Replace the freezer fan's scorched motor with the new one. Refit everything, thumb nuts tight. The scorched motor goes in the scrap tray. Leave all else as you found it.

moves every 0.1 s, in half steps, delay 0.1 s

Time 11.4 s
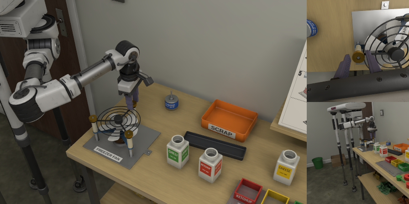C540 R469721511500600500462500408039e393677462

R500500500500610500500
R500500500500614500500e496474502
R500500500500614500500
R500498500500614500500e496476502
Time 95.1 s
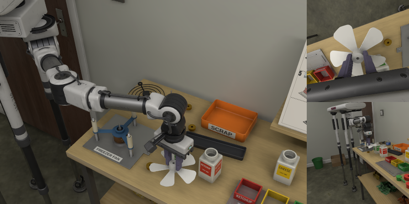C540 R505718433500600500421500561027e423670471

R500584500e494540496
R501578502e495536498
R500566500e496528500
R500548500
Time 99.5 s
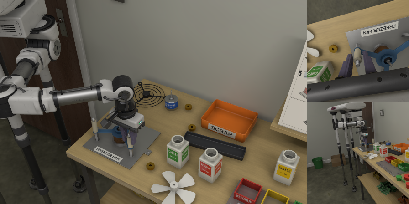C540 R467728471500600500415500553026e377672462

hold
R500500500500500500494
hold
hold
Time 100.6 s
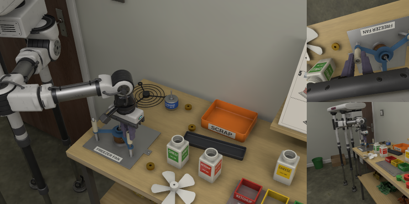C540 R467721471500600500415500553017e377670462

R502426499
R503444496500496500500
R508474483500488500500
R515502466498478501500
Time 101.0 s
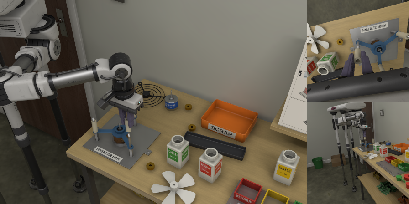C540 R468708471500600500415500552017e378662463

R522530448498464501500
R527550436500454500500e522532494
R527568441500450500500e522538494
R522580452497448499500e522546494
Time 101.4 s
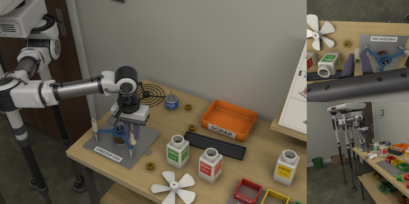C540 R473715459500600501403500525017e383667463

R513590467497446499500e509550496
R508592479500448500500e505548497
R504580489500460500500e504540498
R503562496499472498500e499528498
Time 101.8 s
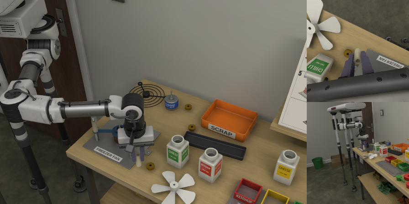C540 R476734452500600500401500487017e386677462

R500542500499486498500e500520500
R498526501500496500500
R500512500
hold
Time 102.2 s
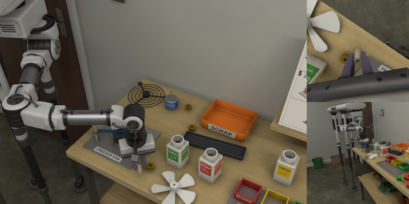C540 R476742452500600500403500477017e386682462

hold
R500502500500500500515
hold
hold
hold
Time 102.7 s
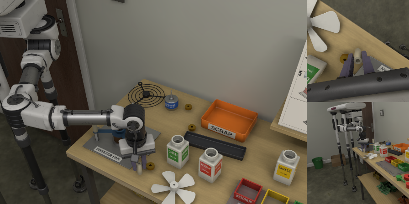C540 R476742452500600500403500477028e386682462

hold
hold
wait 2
R500474500
R498446501500502500500
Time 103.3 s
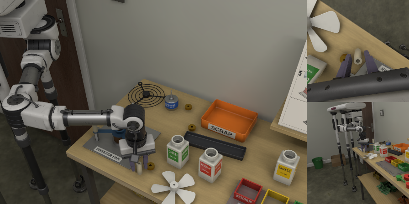C540 R476742452500600500403500477032e386682462

R493424508500512500500
R482414518500524500500e483454501
R464418532500532500500e466454503
R448430549500534500500e447462505
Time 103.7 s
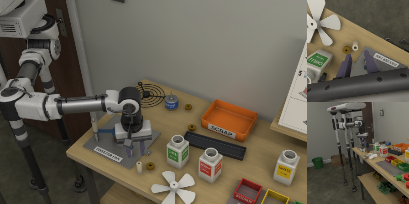C540 R474727454501600500401500486032e384675462

R436450561502534499500e437472508
R431464568503534501500e432476510
R426476573503534501500e431482513
R424484574501534502500e430486516
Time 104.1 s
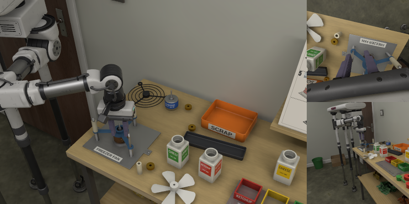C540 R459714468501600499401501515032e371668463

R424488574500534500500e432488519
R426492573502534499500e431492522
R429500569503534501500e433492523
R434508562503530501500e440494524
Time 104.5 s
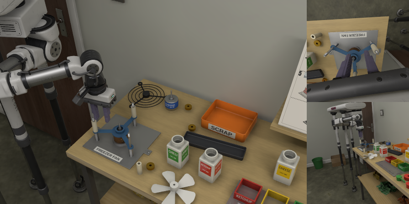C540 R442712484501600499408501540032e355665467

R454520544503522501500
R474534525503512501500
R490552511503506501500
R497562504
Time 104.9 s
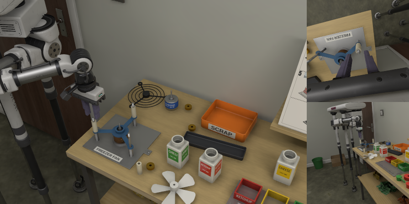C540 R434718492500600500415500552032e346666471

R500554500500500500500
R500540500e502512499
R500522500
hold
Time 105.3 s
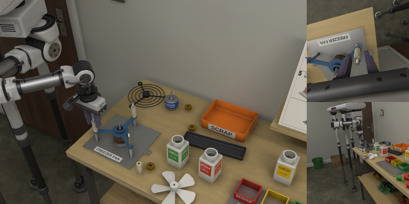C540 R433728492500600500415500553032e346671470

hold
R500498500500500500494
hold
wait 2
R500500500500500500494
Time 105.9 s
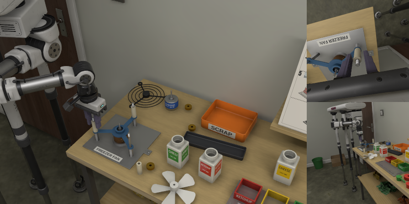C540 R434728492500600500415500553026e346671471

hold
R500500500500500500494
hold
R500500500500500500494
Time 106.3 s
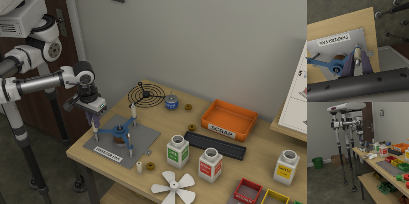C540 R434728492500600500415500553017e346671471

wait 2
R500474500
R502446499
R500426500
R500416500e503454507
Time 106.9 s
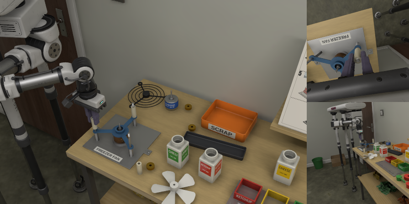C540 R434724492500600500415500553017e346669471

R502424499
R504444505500498500500
R516476519500488500500
R531506536500476500500
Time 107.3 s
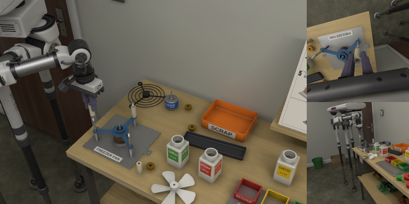C540 R434708492500600500415500553017e347661472

R545532552500466500500e565506474
R556548562500460500500e583510470
R559554567500458500500e597514472
R559556569500458500500e603520475
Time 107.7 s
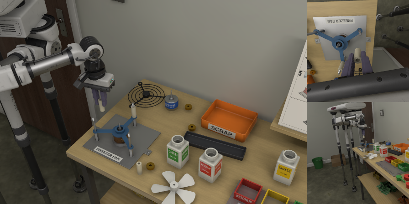C540 R443712503500600500405500531017e361662466

R559558567500458500500e607520483
R556560566499456498500
R555560565501458497500
R551562560502462499500
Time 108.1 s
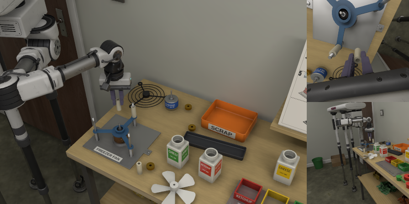C540 R456725517500600499400500499017e384666463

R536562543500474500500
R519556522499486498500e540526505
R509542509501494497500e514516502
R501528502
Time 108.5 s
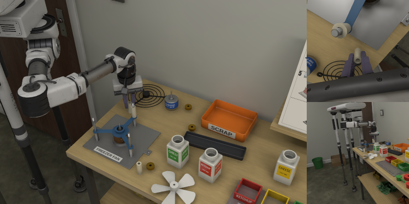C540 R464738527500600499402500478017e400673463

R500514500500500500500
hold
hold
R500504500500500500515
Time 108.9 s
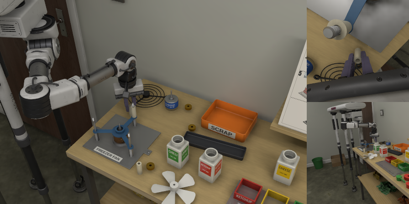C540 R464742527500600500403500477017e401675463

hold
hold
R500502500
hold
hold
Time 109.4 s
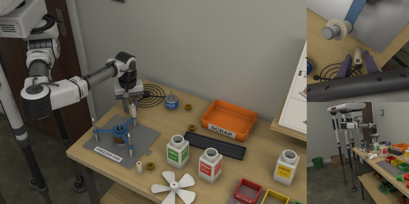C540 R464742527500600500403500477032e401675463

hold
hold
R499474498
R499446498500504500500
R502424495500528500500
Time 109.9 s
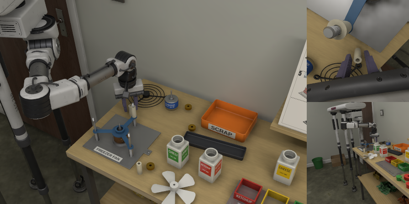C540 R464741527500600500403500477032e400674463

R505412487501554502500e486448502
R510414469501568502500e478444504
R514424451500570500500e469452504
R517448439500564500500e465468501
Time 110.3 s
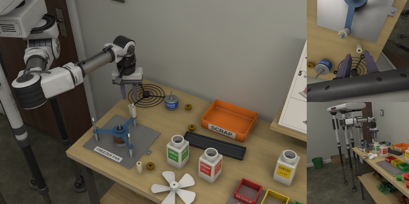C540 R465722524500600500401500511032e397664464

R517472437500554500500e470478501
R513498452500538500500
R508522474500522500500
R502544490
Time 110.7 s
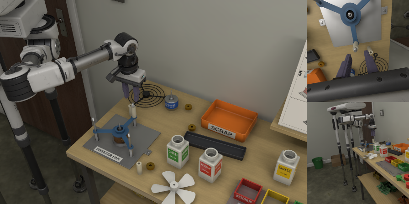C540 R468715512500600500412500547032e391659464

R499558498
R500554500
R500540500500500500494
R500522500e502506499
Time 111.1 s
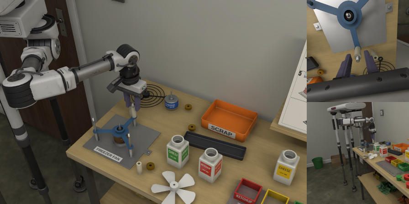C540 R469726510500600500415500553032e391665463

Re500498500
hold
R500498500500500500494
hold
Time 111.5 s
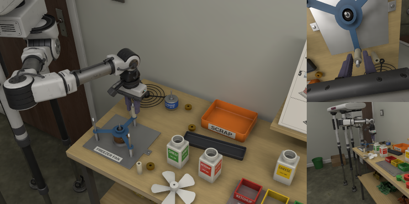C540 R469728510500600500415500553026e392665463

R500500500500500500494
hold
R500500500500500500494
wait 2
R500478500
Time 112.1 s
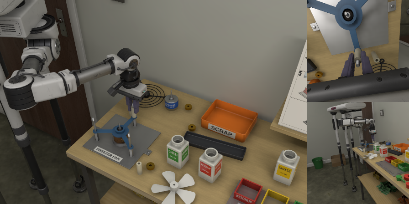C540 R469728510500600500415500553017e392665463

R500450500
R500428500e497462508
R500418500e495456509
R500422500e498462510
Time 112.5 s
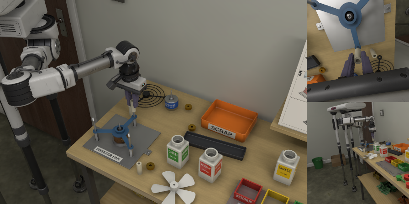C540 R469719510500600500415500553018e391661464

R501436502e502472508
R507464510e512482506
R515494522
R522526532
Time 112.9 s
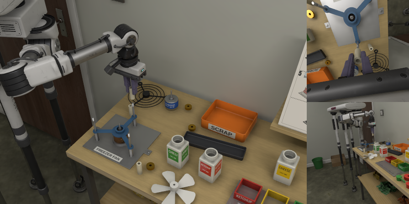C540 R469705511500600500415500553017e391654465

R528554540
R524576537e545524501
R518590529e538532500
R511594519e527542496
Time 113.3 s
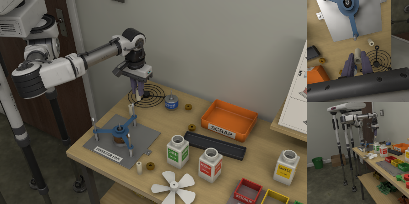C540 R474713518500600500415500553017e401658466

R506592513e520546495
R503580505e514536498
R499562503
R498542501
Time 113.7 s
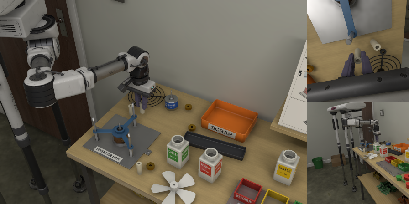C540 R476735522500600500415500553017e406666465

R500526500
R500512500
hold
hold
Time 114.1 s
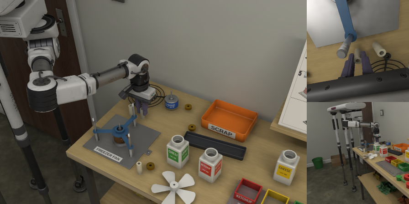C540 R476742522500600500415500553017e407670465

R500502500500500500515
hold
hold
hold
R500500500
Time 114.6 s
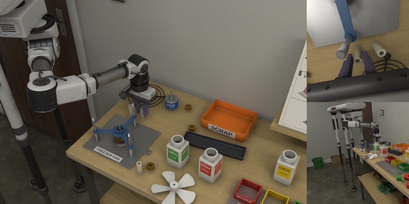C540 R476742522500600500415500553032e407670465

hold
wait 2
R500478500
R499456498500500500517
R495448489
